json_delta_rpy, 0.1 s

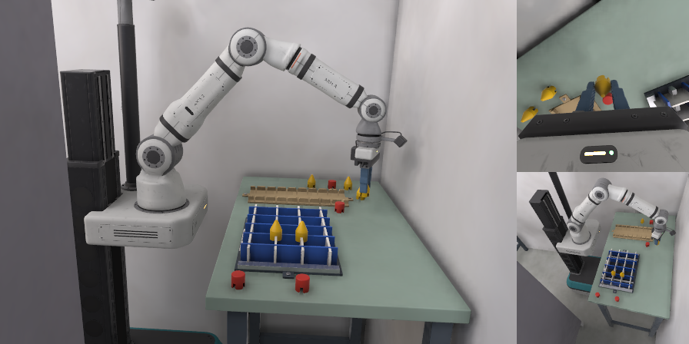R 661 -28 86, 1 0 -100, -38 -92 -1, 27. Camera 423 -1237 458, -6 96 -27, 100 6 2

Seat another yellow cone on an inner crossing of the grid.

{"arm": {"position": {"x": -18.8, "y": -17.4, "z": 5.7}, "rotation": {"roll": 0.4, "pitch": 0.2, "yaw": -3.0}, "grip": 0.00}}
